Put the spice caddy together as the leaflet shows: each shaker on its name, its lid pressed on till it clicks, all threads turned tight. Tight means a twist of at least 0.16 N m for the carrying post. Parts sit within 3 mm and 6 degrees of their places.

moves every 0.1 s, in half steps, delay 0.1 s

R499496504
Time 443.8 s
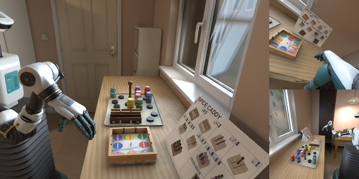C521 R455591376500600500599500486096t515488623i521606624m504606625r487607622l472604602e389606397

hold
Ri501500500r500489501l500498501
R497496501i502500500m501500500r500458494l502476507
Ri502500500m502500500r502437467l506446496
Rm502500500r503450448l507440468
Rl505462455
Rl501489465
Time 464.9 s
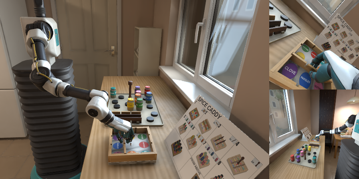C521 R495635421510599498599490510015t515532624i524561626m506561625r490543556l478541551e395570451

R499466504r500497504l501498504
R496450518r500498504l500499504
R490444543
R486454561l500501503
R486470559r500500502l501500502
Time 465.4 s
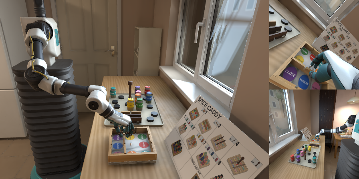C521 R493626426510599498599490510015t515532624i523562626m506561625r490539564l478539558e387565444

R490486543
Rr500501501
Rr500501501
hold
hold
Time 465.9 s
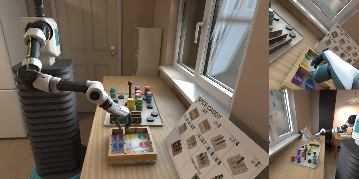C521 R492623433510599498599490510015t515532624i523562626m506561625r490540566l479539560e384565443

hold
B500495501
B499486504
B499477507
R500502494502500501500 B499469508
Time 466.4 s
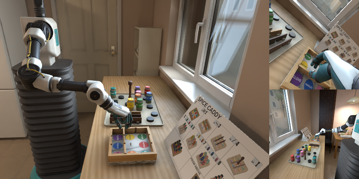C521 R493623432510599497599490511015t515532624i523562626m506561625r490540566l479539560e386565441

B499463509
B498462510
B498462511
B498466510
B499472508
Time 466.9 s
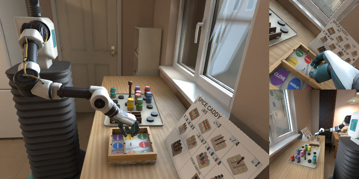C521 R500624417510599499599490514015t515532624i523562626m506561625r490540566l479539560e393565424

R497494507 B499481505
B500490502
hold
hold
hold
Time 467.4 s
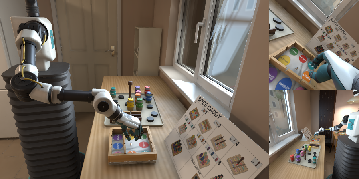C521 R504624411510599499598490516015t515532624i523562626m506561625r490540566l479539560e396565415

hold
hold
hold
hold
hold
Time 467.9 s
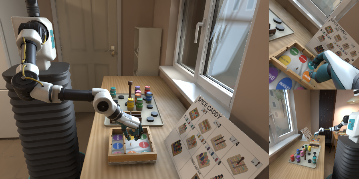C521 R504624411510599499598490516015t515532624i523562626m506561625r490540566l479539560e396565416

R499492521500492500500
R500490540500482500500
R501486565500470500500
R500484579500464500500
R498482587502460501500
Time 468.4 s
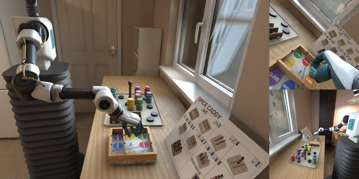C521 R504622421510599500595490531015t515532624i523562626m506561625r490540566l479539560e397566417

R496482586502460501500
R495484581502460501500
R494484579502460501500
R491484580502458501500
R490486579502460501500
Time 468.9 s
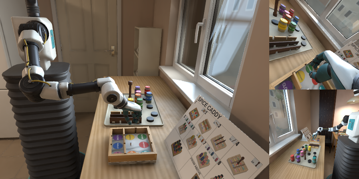C521 R503619440509599504580490559015t515532624i523562626m506561625r490540566l479539560e401570421

R490488579500460500500
R488490579500460500500
R487490581502460501500
R486490582502460501500
R484494584501460503500
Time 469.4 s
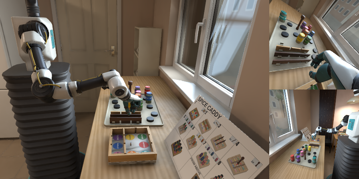C521 R501617461507599508553490584015t515532624i523562626m506561625r490540566l479539560e407576431

R483498585499460502500
R480506589500460500500
R477514590500460500500
R476532587501460503500
R478546575501462503500
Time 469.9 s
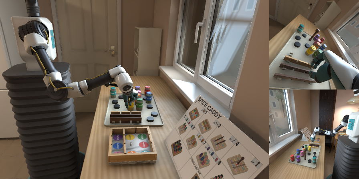C521 R496618483503599510520490597015t515532624i523562626m506561625r490540566l479539560e415584449

R486554550500470500500
R491552524500478500500
R495536507
R497516503500496500500
R497502501
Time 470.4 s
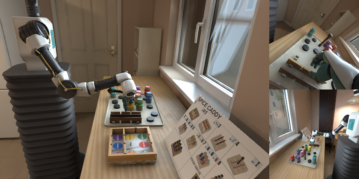C521 R493631494499599511496489599015t515532624i523562626m506561625r490540566l479539560e418587463

R497498501
hold
hold
R497502501
R497508501498500499500
R496512500
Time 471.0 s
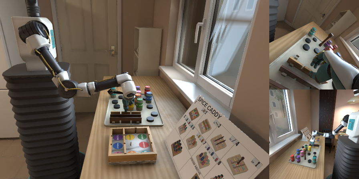C521 R493632494500599511496489599015t515532624i523562626m506561625r490540566l479539560e419587463

R497512501
R497512501
R499510502t500505500i500495500m500496500
R497508501
R497506501t500505500i500494500m500495500
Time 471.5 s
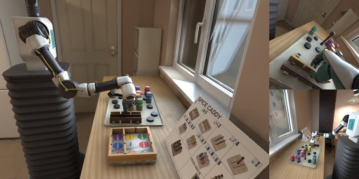C521 R493636494500599510496490599013t515533624i524561626m506561625r490540566l479539560e418587465

Rt500505500i500494500m500495500
Rt499500500i500494500m500495500
Rt500504498i500498499m500499499
Rt501509497i499497498m500499498r500500498l500501498
Rt502515495i499497498m500498498r500500497l501500497
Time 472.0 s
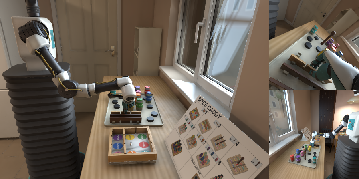C521 R493637494500599510496490599005t515535625i524555626m506555626r490540566l479539560e418587465

Rt501513496i499495498m500496498r500500497l501500497
R497494501i498493498m499495498r500500497l501500497
R497486501r500500497
R497476501r500500497l500500498
R499466502i499493497r500500497l500500498
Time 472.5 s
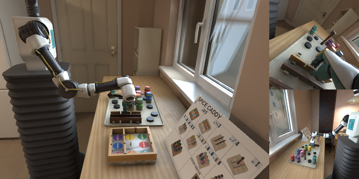C521 R493637494500599510496490599004t515538624i523556626m506556625r490540562l480539556e418587465

R499464502
R497474501m500495498r500501497l500501498
hold
hold
R499496502r499501499l500501499
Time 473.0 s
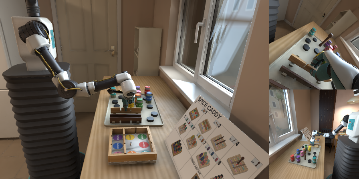C521 R493631494500600510496490599003t515538624i524556626m506557625r491541557l479540552e418587463

hold
R500484500500504500500
R501466498500512500500r500501499l500501499
R505446487500522500500
R512434473498530499500
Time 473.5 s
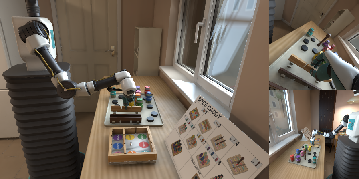C521 R494626494500599510501490599003t515538624i524556626m506557625r490542556l478542551e418587462

R517432459498536499500
R520436452500538500500
R520446448500538500500
R519450443498538499500
R518454441498538499500
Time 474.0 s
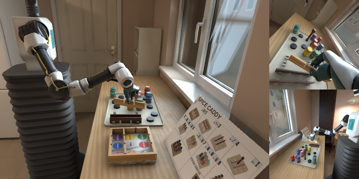C521 R499611481503600508533491594003t515538624i524556625m506557625r490542556l478542551e415583448

R516460440499538502500
R515464437499538502500
R513466437498538499500
R512470434498538499500t503511497r500501500
R513474432498538499500
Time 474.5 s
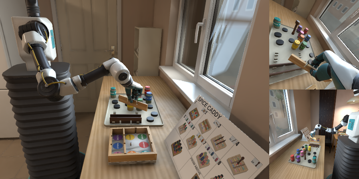C521 R503602465505600506563492577003t515538624i524556625m506557625r490542556l478542551e411576433

R514478428497538501500
R512482428499538502500
R513488424500538500500
R512494423498538499500
R512504421497538501500
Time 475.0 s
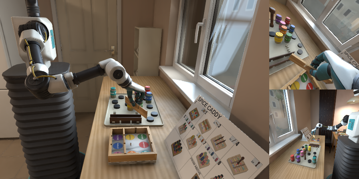C521 R507598445506600504586493551004t516537625i524556625m506556625r490543556l478542551e407566421

R511518419497538501500
R512536423500538500500
R510554433500538500500
R509562454497534501500
R505560476497526501500
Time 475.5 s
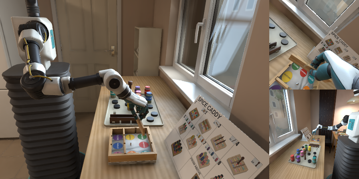C521 R510607425505600502598494519004t516537625i524556625m506556625r490543556l478542551e404565419

R503546493498516499500
R500530500
R497520501
R497514503
R497512503
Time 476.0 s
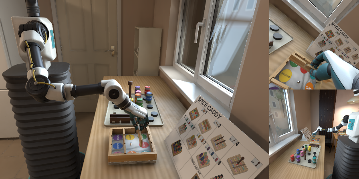C521 R511618422505600500599495509004t516537625i524556625m506556625r490543556l478542551e404572424

R499508502
R499504502
R499502502
hold
Rt501512496
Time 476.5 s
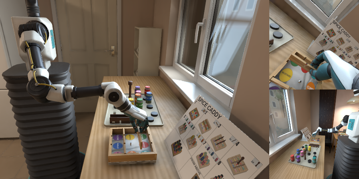C521 R511620422505600500599495509004t516537625i524556625m506556625r490543556l478542551e404573426

hold
hold
R496502505494502500500
R493506506489502500500
R493508506489500500500
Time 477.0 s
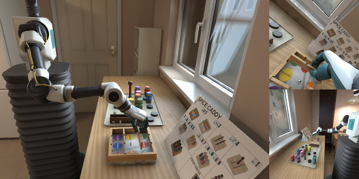C521 R511621423505600498599495509003t515537624i524556625m506556625r490543556l478542551e404574426

R496508505494500500500
R499512504496500500500
R499514502
R499510504500500500500
R498508506503500499500
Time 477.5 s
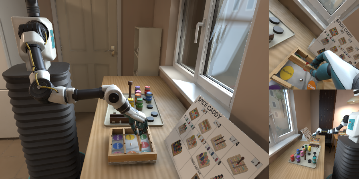C521 R510625423505600493599496509003t515537624i524556625m506556625r490543556l478542551e404577430

R497506503504500500500
R498508499506500500500
R498508499506500500500
R500508500504500500500
R497506501
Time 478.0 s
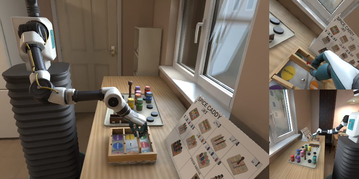C521 R510628423505600497599495509003t515537624i524556625m506556625r490543556l478542551e404577430

R497500501
hold
hold
R499496502
R499498502
R499506502
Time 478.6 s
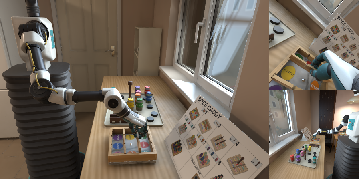C521 R510628423505600498599495509004t515537624i524556625m506556625r490543556l478542551e404577430

R497512501
R497518503
R499518504
R499516504
R499510502
